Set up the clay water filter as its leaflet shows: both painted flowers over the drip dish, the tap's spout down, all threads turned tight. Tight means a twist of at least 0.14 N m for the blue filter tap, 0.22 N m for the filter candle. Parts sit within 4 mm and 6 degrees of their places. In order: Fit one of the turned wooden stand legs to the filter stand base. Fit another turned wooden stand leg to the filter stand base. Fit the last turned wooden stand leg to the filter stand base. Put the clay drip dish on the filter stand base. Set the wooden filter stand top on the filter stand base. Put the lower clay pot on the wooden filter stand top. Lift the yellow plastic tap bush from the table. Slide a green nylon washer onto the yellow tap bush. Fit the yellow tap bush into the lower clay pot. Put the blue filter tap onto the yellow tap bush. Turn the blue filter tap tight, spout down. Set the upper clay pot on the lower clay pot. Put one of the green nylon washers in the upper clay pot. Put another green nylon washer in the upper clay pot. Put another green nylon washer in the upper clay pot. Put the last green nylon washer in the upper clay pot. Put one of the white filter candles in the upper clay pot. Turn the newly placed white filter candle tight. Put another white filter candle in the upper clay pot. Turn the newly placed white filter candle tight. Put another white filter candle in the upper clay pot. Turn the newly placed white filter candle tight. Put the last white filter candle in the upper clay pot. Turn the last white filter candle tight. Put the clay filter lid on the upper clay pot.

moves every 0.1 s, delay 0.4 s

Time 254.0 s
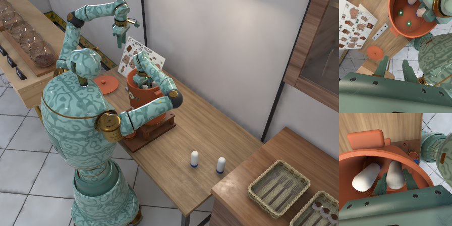C546 R459768561500600500417500444041e500730503 L429714596489599504469500405039e369683611

hold
hold
R499499500501500500510
R499499500501500500509
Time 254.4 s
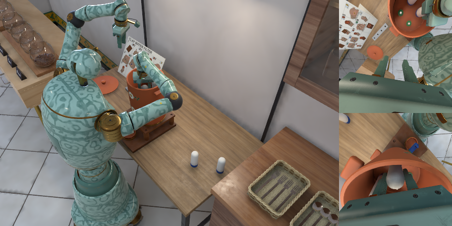C546 R459768561500600500400500495041e499734504 L429714596489599504469500405039e369683611

hold
R500500500
R500500500500496500500
R500500500500475500500
R500499499500453500500
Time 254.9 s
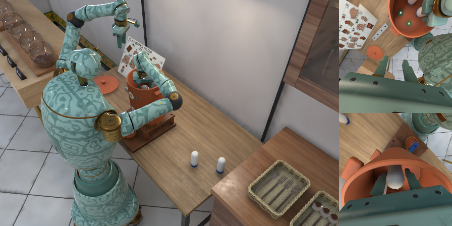C546 R459767561500600501400500495050e499734504 L429714596489599504469500405039e369683611

R500499499500441500500e500488497
R500499499500439500500
R499500500500439500500
R499500500500439500500
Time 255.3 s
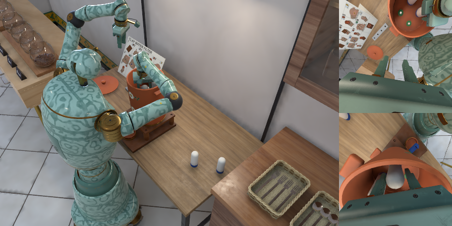C546 R459768561500600501404500471050e500731503 L429714596489599504469500405039e369683611

R499499499500439500500
R500499499500439500500
R500499499500439500500
R500499500500440500500
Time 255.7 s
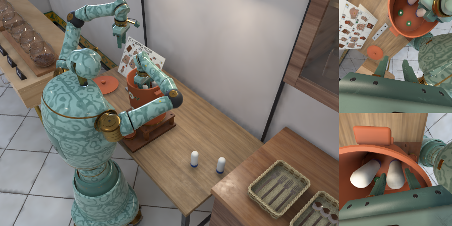C546 R459768561500600500462500407050e499726502 L429714596489599504469500405039e369683611

R500499500500439500500
R500499500500439500500
R500499499501439500500e499494498
R499500499501440500500
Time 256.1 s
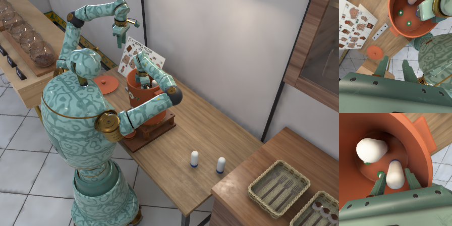C546 R459768561500600500548500412050e499720500 L429714596489599504469500405039e369683611

R500500499500439500500
R500499500500439500500
R499499500500439500500
R499499500500439500500
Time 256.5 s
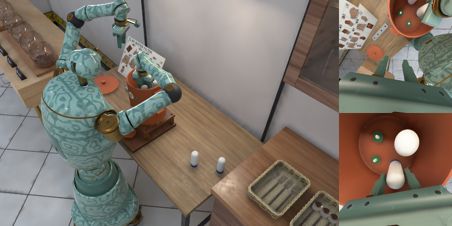C546 R459768561500600501598500482050e498717499 L429714596489599504469500405039e369684611

R500499499500439500500
R500499499499443500500
R500500500500464500500
R500500500500486500500
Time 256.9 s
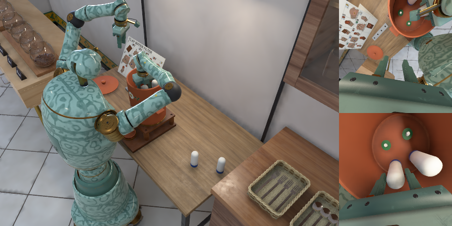C546 R459768561500600501575499566050e497713498 L429714596489599504469500405039e369683611

hold
hold
R499499500500501500487
hold
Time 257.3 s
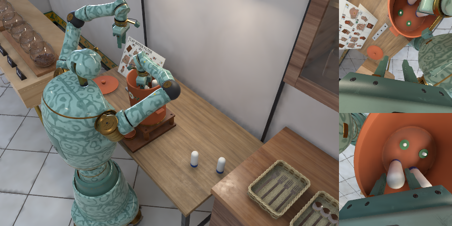C546 R459768561500600501519499598050e497711498 L429714596489599504469500405039e369683611

hold
hold
R499499499500500500494
hold
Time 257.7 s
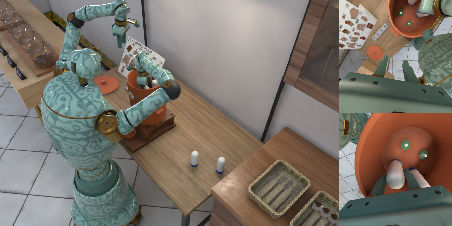C546 R459768561500600501520499598041e497711498 L429714596489599504469500405039e369683611

R499499499500503500500
R499499499500522500500
R499499500500543500500
R499499500500553500500
R499499500500555500500
R499499500500555500500e504509501
R499499500500554500500
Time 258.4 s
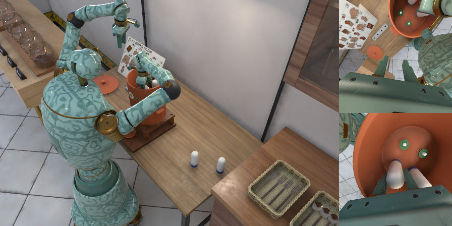C546 R459768561500600501540499592042e497712498 L429714596489599504469500405039e369683611

R499499500500555500500
R499499500500555500500
R499499500500555500500
R500499500500555500500
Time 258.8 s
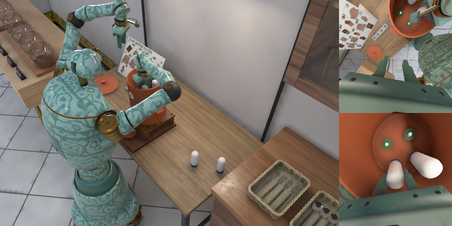C546 R459768561500600501594500535042e498715499 L429714596489599504469500405039e369683611

R500499500501555500500
R500499500500555500500
R500499500500555500500
R500499500500555500500e502514503
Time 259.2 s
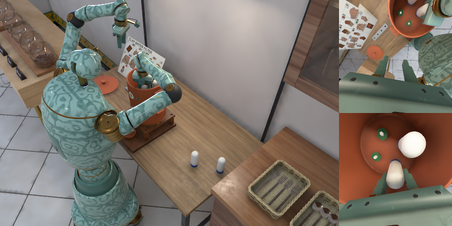C546 R459768561500600500590500457042e499718500 L429714596489599504469500405039e369683611

R500499500500555500500
R500499500500555500500
R500499500500554500500
R500499500500555500500
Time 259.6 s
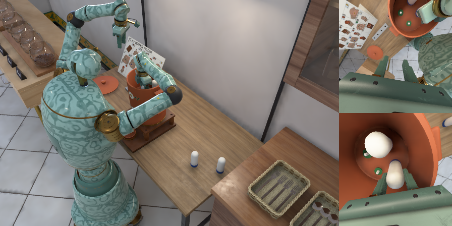C546 R459768561500600501531501405042e499723501 L429714596489599504469500405039e369683611

R499499500500555500500
R499500500500553500500
R499500500501535500500
hold
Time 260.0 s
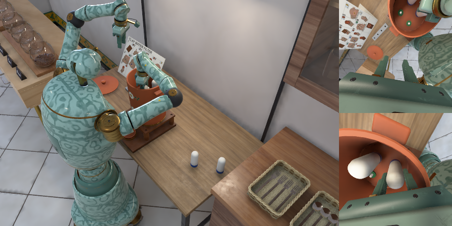C546 R459768561500600501454500411042e500728502 L429714596489599504469500405039e369683611

hold
hold
R500500500500502499510
R500500500500502499509
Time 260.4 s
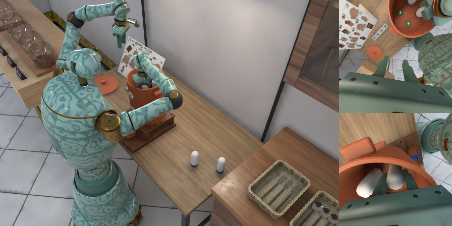C546 R459768561499600501413500452042e500731502 L429714596489599504469500405039e369683611

R500500500500501500500
hold
hold
hold
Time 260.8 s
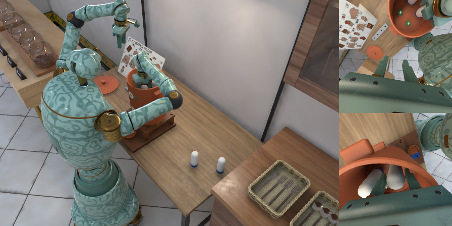C546 R459768561500600501412501453051e500731503 L429714596489599504469500405039e369683611

R499485499
R499469499
R499458499
R501456498
R509454491500499500500
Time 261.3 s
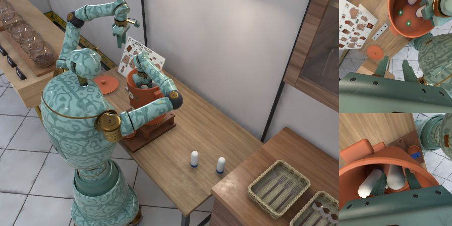C546 R459768561500600501412500453050e499730503 L429714596489599504469500405039e369683611

R519459481500498500500
R531480470500498500500
R538504463500498500500
R540520461499497500500
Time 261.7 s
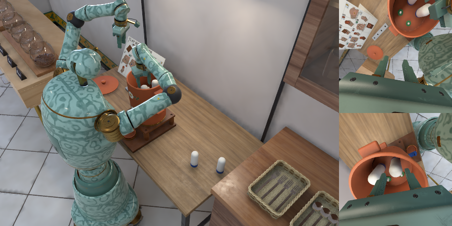C546 R459750560500600501412500453050e497716500 L429714596489599504469500405039e369683611

R540524461499497500500
R539526461
R539526460500498500500
R539526461500497500500
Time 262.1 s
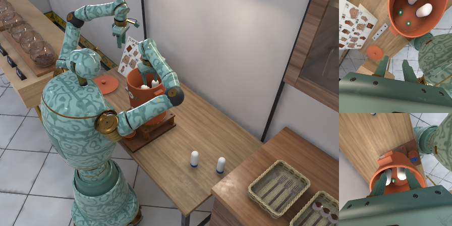C546 R473745547500600502413501450050e504716482 L429714596489599504469500405039e369683611

R539525461499497499500
R539525461499498499500
R539525462499498500500
R539526462500498500500
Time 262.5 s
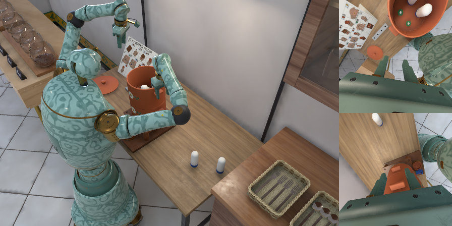C546 R490756532499600502415500447050e507724461 L429714596489599504469500405039e369683611

R539526462500497499500
R539527462
R537530464500498499500
R532537469500497500500
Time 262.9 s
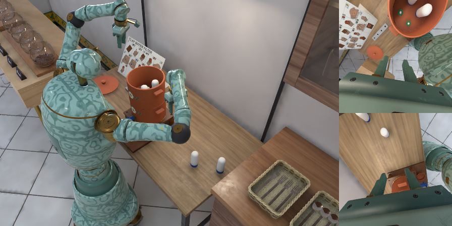C546 R507766516499600501417500444050e505730442 L429714596489599504469500405039e369683611

R525545475499497500500
R517553483499498499500
R509557491500498499500
R503555497500498499500
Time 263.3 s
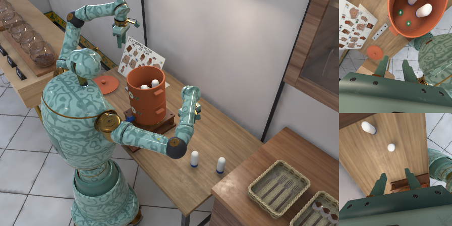C546 R524779500500600502419501441050e500736430 L429714596489599504469500405039e369683611

R500550500500498499500
R499542501500498499500
R499533501
R499518502501499500500
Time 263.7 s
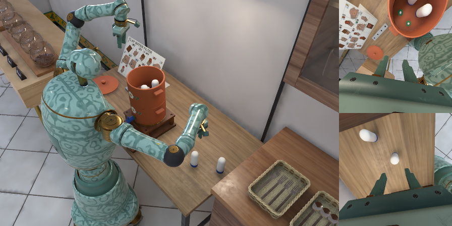C546 R531802494499600501422500438050e499742428 L429714596489599504469500405039e369683611

R499506501
hold
hold
R501510501500500499512
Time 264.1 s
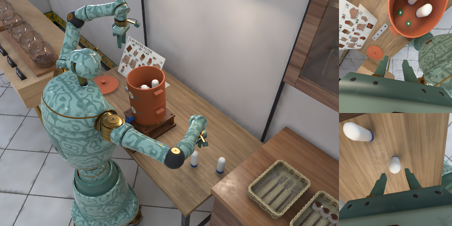C546 R531818494500600500423500436050e500747430 L429714596489599504469500405039e369683611

R501521501
R500526501
R500525501
R500524500
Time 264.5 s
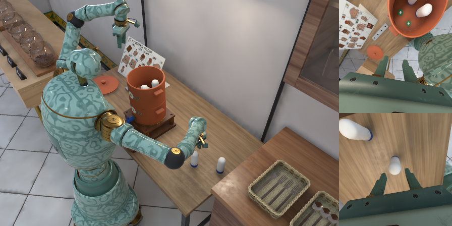C546 R531819494500600501423501436050e500747430 L429714596489599504469500405039e369683611

R499521500
R499513500
hold
hold
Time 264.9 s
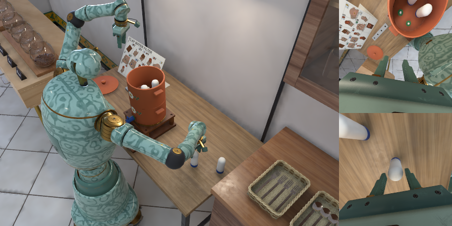C546 R531830495500600501423501436062e501752433 L429714596489599504469500405039e369683611

R500499499
hold
hold
hold
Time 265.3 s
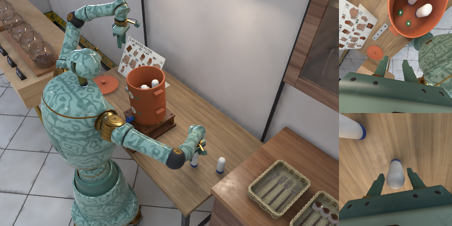C546 R531835495501600501423501436062e501753434 L429714596489599504469500405039e369683611

R499499500500500500475
hold
R500500500
hold
hold
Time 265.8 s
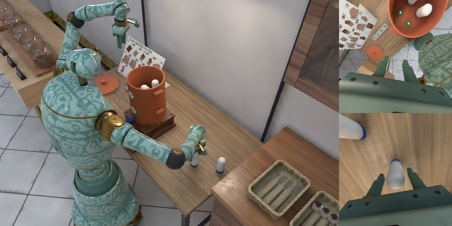C546 R531835495501600501423501436060e501753433 L429714596489599504469500405039e369683611

R500500500500500500494
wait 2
R501484502500498499500 L493499508
R502467507500494499500 L485499517
R504454519500484499500e506482507 L477499526
R507450530500475499500 L473500531
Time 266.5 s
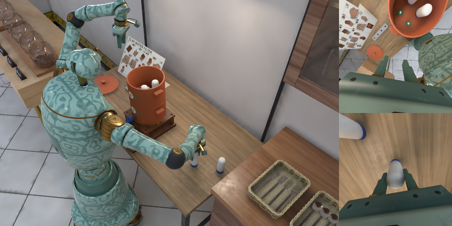C546 R531835495500600501423501436042e501753434 L429714596489599504469500405039e369683611

R509450538500468499500 L474500531
R508453541500465499500 L476500528
R506454542501464499500 L479499524
R504454543501463498500 L483499519
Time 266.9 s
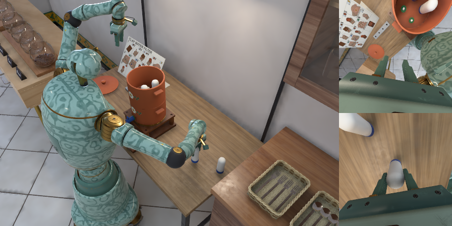C546 R532821500502600501435502424042e503747436 L423714604489599504469500405039e359684614

R501455543500462498500 L490499510
R499454544500461498500
R497454543500460498500
R494455542500461498500
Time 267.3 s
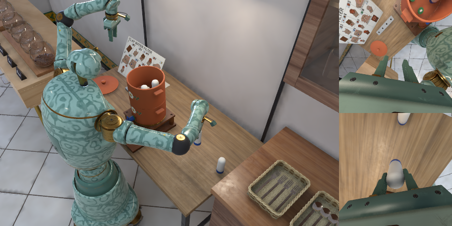C546 R535801517502600503480503402042e507739450 L413714616489599504469500405039e350685615

R490453542500460498500
R486454541500460498500 L499500500
R484454539500459498500
R481455538500459498500
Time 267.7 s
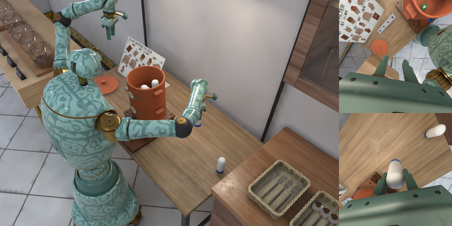C546 R534782536503600504537502407042e508729467 L412714617489599504469500405039e350685615

R477455537500458498500
R474456536499458498500
R470456534499457498500
R466457532499456498500
